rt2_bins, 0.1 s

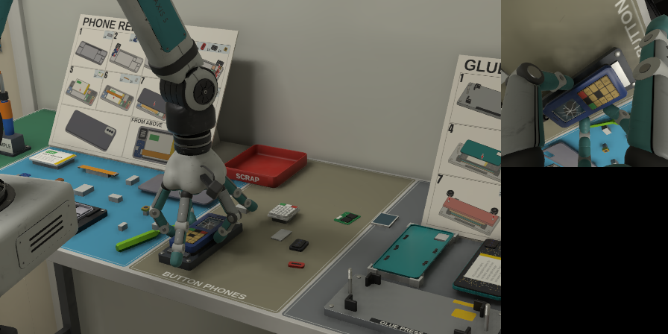R 404 -171 24, 0 0 -100, 20 98 0, 60, tips 0 -38 139, 109 -35 133, 22 31 139, -22 31 139, -109 -35 133. Base. Camera -682 -700 644, 86 34 -39, 35 -93 -4

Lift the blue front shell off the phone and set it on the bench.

0 128 128 128 128 128 128 158 128 129 127 128 128 128 128 127 127 128 127 127 128 128 128 128 128 128
